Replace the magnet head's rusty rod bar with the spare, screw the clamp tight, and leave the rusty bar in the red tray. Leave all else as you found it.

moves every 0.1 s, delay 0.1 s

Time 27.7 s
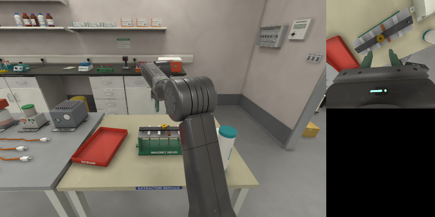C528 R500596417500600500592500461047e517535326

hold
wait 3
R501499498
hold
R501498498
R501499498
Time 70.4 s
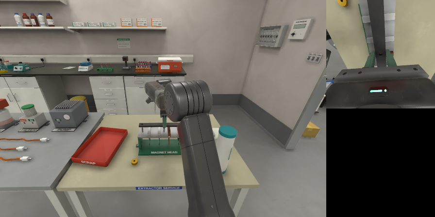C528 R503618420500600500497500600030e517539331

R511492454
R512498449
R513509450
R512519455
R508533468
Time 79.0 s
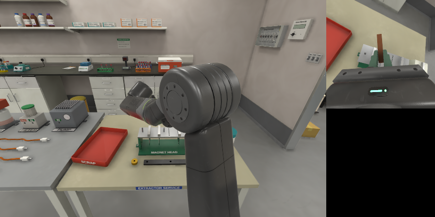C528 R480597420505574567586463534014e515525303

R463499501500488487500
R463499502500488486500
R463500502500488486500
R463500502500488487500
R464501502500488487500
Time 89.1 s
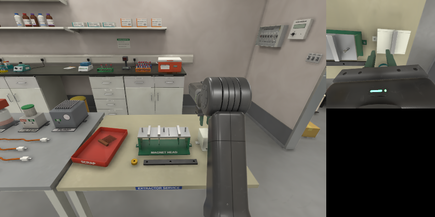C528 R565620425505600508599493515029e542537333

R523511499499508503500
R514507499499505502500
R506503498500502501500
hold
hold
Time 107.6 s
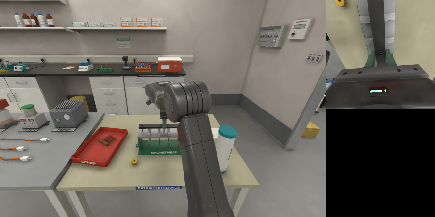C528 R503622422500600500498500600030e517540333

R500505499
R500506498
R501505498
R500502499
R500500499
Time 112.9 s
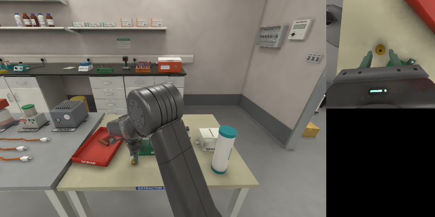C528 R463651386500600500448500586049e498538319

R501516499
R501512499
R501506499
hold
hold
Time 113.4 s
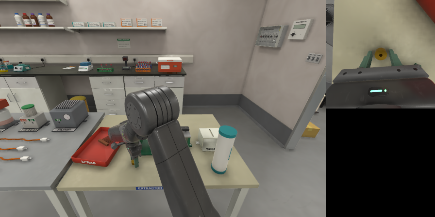C528 R463657386500600500448500586049e495541321

hold
R500499500500500500460
R500499500500500500460
R501499500500500500460
hold
R501500499500500500460
R501500499500500500490
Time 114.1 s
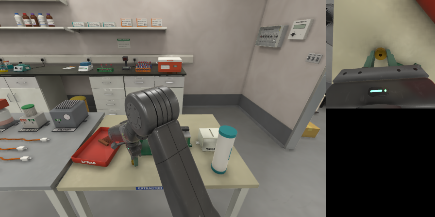C528 R463657386500600500448500586033e495541322

R501500499500500500490
R501500499500500500490
hold
hold
R500500500
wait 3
R501494500500497501500
R502486500500495501500
R504475501500491500500
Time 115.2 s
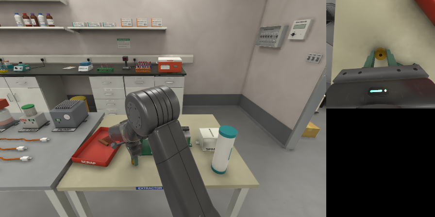C528 R463656386500600500447500585033e496540321

R504466503500488500500
R504458503500485500500
R505453503500483500500
R507452505500482500500
R509455507500481500500
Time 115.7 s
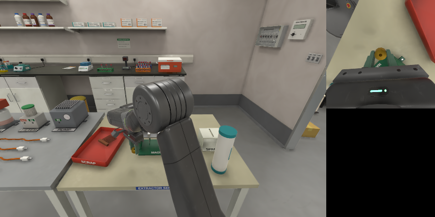C528 R465635388500600500426500567033e502534316

R512461510500481500500
R517467513500482500500
R522475517500482500500
R525481521500482500500
R530488525500482500500
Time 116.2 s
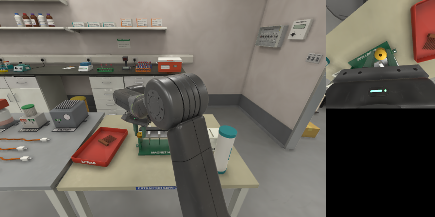C528 R472618395500600500408500540033e508531314

R534493528500482500500
R536497530500482500500
R537499531501482500500
R537500531501482499500
R536499530501482499500
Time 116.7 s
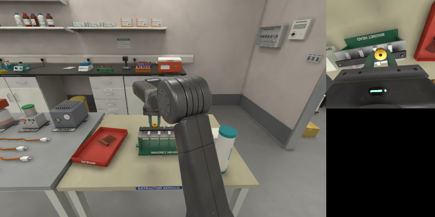C528 R490614410500600499400500507033e513535323

R529504524500486500500
R520509516500490500500
R510511508
R504511501501498500500
R501507498
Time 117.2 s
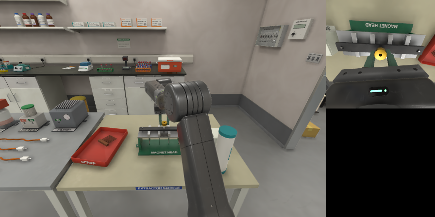C528 R503619422500600500401500484033e517540332

hold
hold
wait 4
R500498498
hold
hold
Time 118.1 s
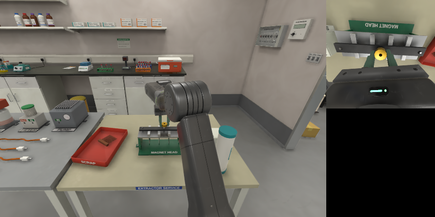C528 R503620422500600500401500483033e517540332

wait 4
R500501499
R499502499
R499503499
R500503499
R501503499
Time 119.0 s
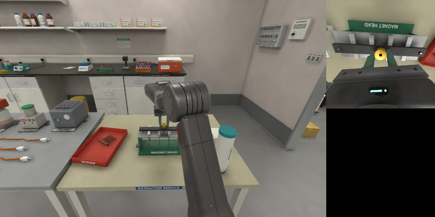C528 R503621422500600500401500483033e516540333

R501503499
R500501499500500500500
hold
hold
R500501499500522500500
R500501499500544500500
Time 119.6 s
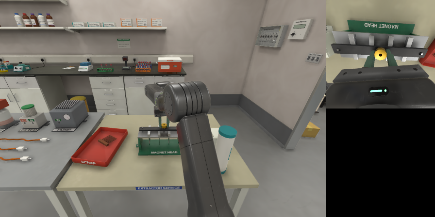C528 R503622422500600500401500483033e516540333

R500501499500552500500
R500501499500553500500
R500501499500553500500
R500501499500553500500
R500501500500553500500
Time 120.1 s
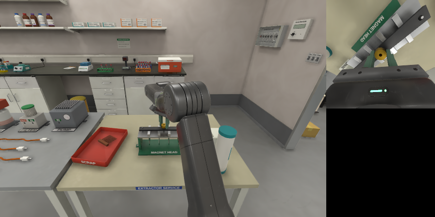C528 R503622422500600500420500560033e516540333

R500501500500553500500
R500501500500554500500
R500501500500554500500
R500501500500553500500
R500501500500553500500
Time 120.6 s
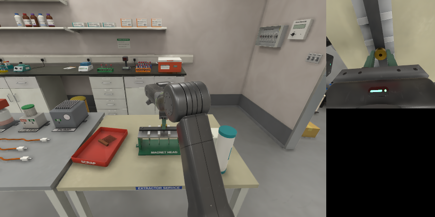C528 R503622422500600500517500599033e516540333

R500501500500553500500
R500501500500553500500
R500501500500553500500
R500501500500553500500
R500501501500553500500
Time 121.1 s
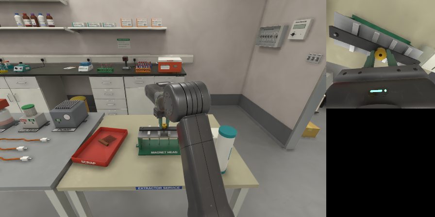C528 R503622422500600500592500540033e516540333

R500501501500553500500
R500500501500553500500
R500500501500554500500
R500500501500554500500
R501500500500553500500
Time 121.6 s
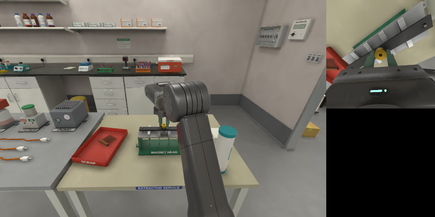C528 R502622422500600500584500445033e516540333

R501500500500553500500
R501500500500553500500
R501500500500553500500
R501500500500553500500
R501500500500552500500
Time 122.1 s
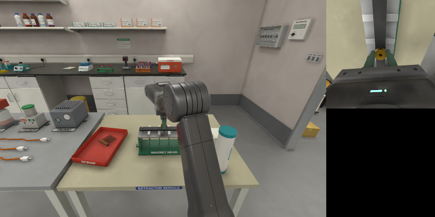C528 R503622422500600500500500400033e516540333

R501500500500552500500
R501500500500553500500
R501500500500549500500
R501500500500530500500
R501500499500511500500
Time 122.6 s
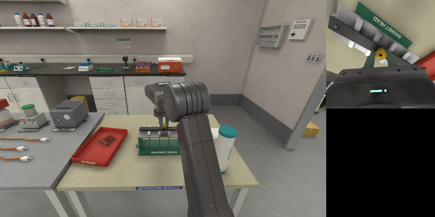C528 R503622422500600500417500444033e516540333

hold
hold
R501500499500500500510
hold
hold
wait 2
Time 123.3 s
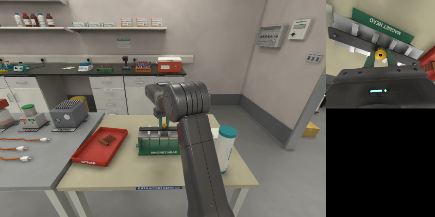C528 R503622422500600500412500452037e517540333

R500499499
R500499499500496500500
R500499499500477500500
R500499499500456500500
R500499499500447500500
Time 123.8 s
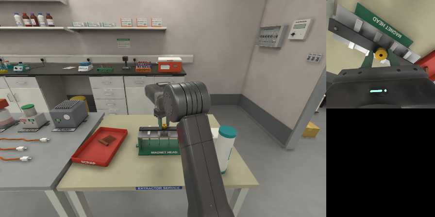C528 R503622422500600500426500433043e516540333

R500499499500446500500
R500499499500446500500
R500499499500446500500
R500500499500445500500
R501500498500445500500
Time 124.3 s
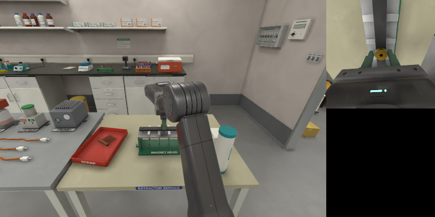C528 R503622422500600500519500402043e516541333

R501499498500446500500
R500498499500446500500
R500499499500445500500
R500500499500445500500
R501499499500446500500
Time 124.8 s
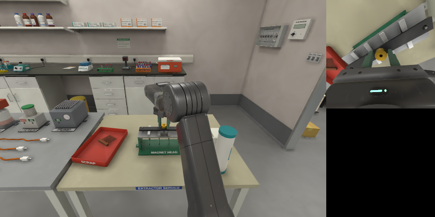C528 R503622422500600500590500456043e516540333

R501499499500446500500
R500499499500446500500
R500499498500446500500
R500499498500445500500
R500499499500445500500
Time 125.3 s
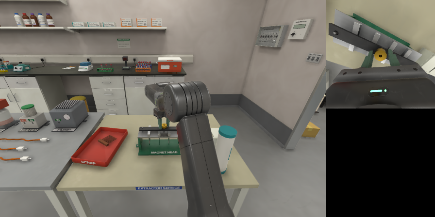C528 R503622422500600500578500562043e516540333

R500499499500446500500
R501499499500446500500
R501499499500445500500
R500499499500445500500
R500499498500446500500
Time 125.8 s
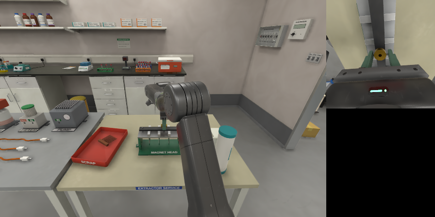C528 R503622422500600500486500599043e516540333

R500499498500446500500
R501499499500446500500
R501500499500445500500
R501500499500445500500
R500499499500449501500
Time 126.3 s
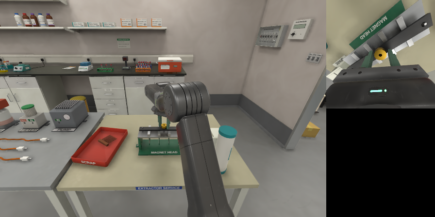C528 R503623422500600499408501539043e516541333

R500499499500469501500
R500499499500489500500
hold
R500499498501500500460
R501499498501501500460
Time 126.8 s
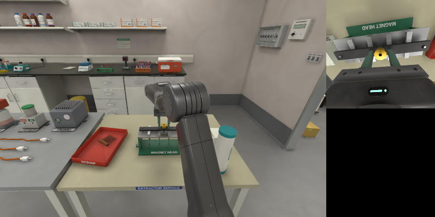C528 R502622422500600499400500502043e516541333

R501499499500500500460
R500499499500500500500
R500499499
R500499499500500500490
R500499499500504500490
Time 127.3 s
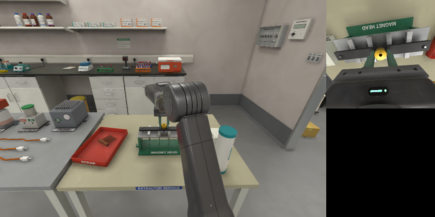C528 R503622422500600500400500502033e516541333

R500499499500523500490
R500499499500543500500
R500499499500552500500
R500499499500555500500
R500499499500555500500
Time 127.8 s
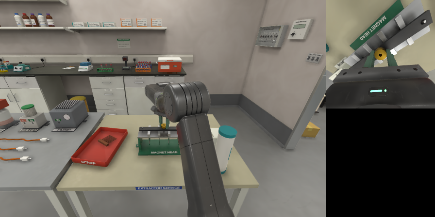C528 R503622422500600499421500561033e516541333

R499499499500555500500
R499499499500555500500
R499499499500555500500
R499499500500555500500
R499499500500555500500
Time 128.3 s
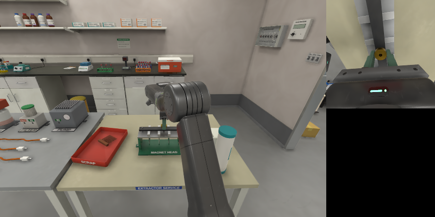C528 R503623422500600500512500599033e516540333

R499499500500554500500
R499499501500554500500
R499499501500555500500
R499499501500555500500
R500499501500555500500
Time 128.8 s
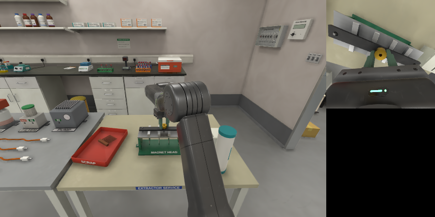C528 R503623422500600500591500541033e516540333

R500499501500555500500
R500499501500555500500
R500499501500555500500
R500499501500555500500
R501499501500554500500
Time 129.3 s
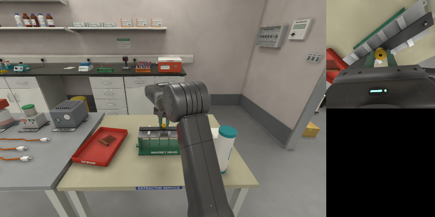C528 R502623422500600500582500443033e516540333

R501499501500554500500
R501499501500555500500
R501499501500555500500
R501499500500555500500
R501499500500555500500
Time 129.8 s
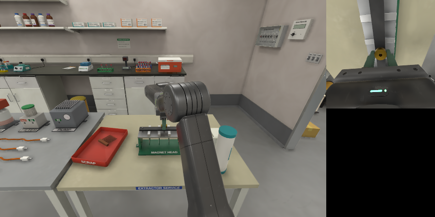C528 R502623422500600500494500400033e516540333

R502499500500555500500
R502499500500555500500
R501499499500551500500
R501499499500531500500
R501499499500511500500
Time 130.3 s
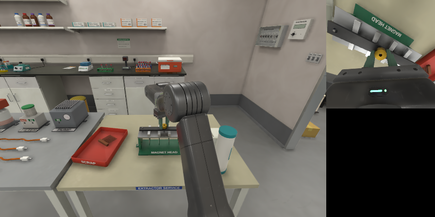C528 R502623422500600500414500448033e516540333

hold
hold
R501499499500500500510
hold
hold
hold
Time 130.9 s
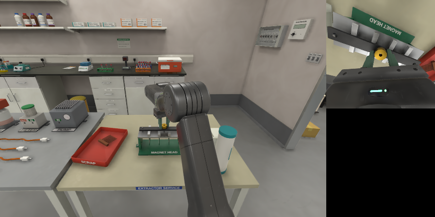C528 R503623422500600500412500452042e516540333

R500499499500496500500
R500499499500477500500
R500499498500457500500
R500499498500447500500
R500499499500445500500
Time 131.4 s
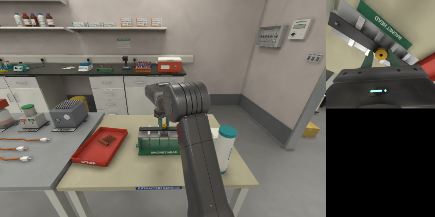C528 R503623422500600500426500433043e516540333

R500499499500446500500
R501499499500446500500
R501499499500445500500
R500499499500445500500
R500499499500446500500
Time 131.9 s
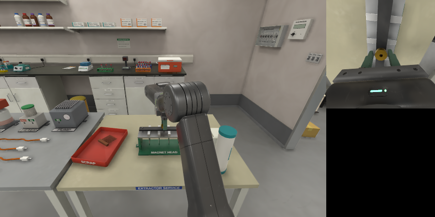C528 R503623422500600500529500404043e516540333

R500499499500446500500
R501499499500446500500
R500500498500446500500
R500500498500445500500
R500499499500445500500
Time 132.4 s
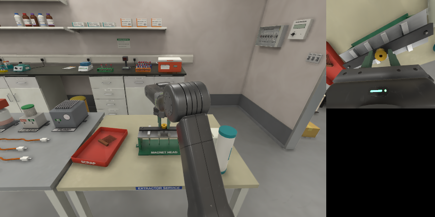C528 R503623422500600500594500465043e516540333

R501498499500446500500
R501499499500446500500
R500499499500445500500
R500499499500445500500
R500499498500446500500
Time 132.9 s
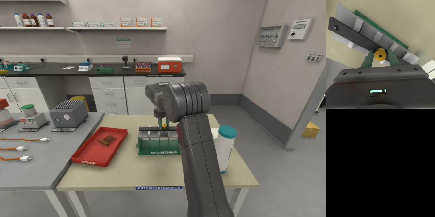C528 R503623422500600500571500570043e516540333

R501499498500446500500
R501499499500446500500
R500499499500446500500
R500500499500445500500
R500500499500445500500
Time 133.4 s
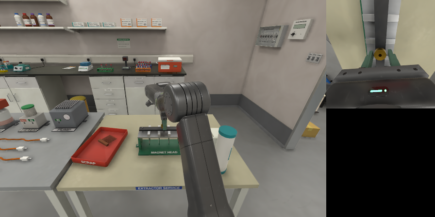C528 R503623422500600499477500597043e516541333

R501499499500446500500
R500499498500446500500
R500499498500445501500
R500499499500449501500
R501499499501469500500
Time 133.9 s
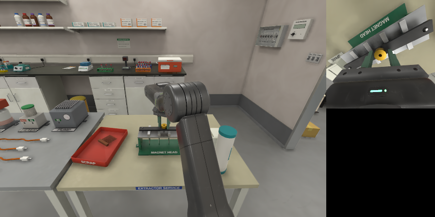C528 R502623422500600499405500530043e516541333

R501499499501489500500
hold
R500499499500500500460
R500499499500500500460
R500499499500500500460
